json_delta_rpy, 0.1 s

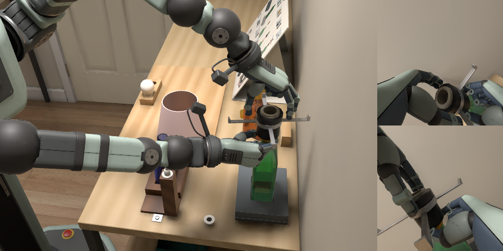R 662 243 987, 25 95 -21, 97 -25 -1, 14, tips 13 21 104, 13 58 105, 5 38 53, -8 36 47. L 662 247 1050, 1 -1 -100, -94 -34 -1, 68, tips 13 1 104, 20 -79 106, 6 -80 106, -8 -33 54. Base. Camera 829 -372 1545, -38 67 -64, 89 46 -5

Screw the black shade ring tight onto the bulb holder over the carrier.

{"right": {"grip": 0.00}, "left": {"position": {"x": 0.6, "y": 0.8, "z": 0.3}, "rotation": {"roll": -0.1, "pitch": 0.0, "yaw": 11.3}}}
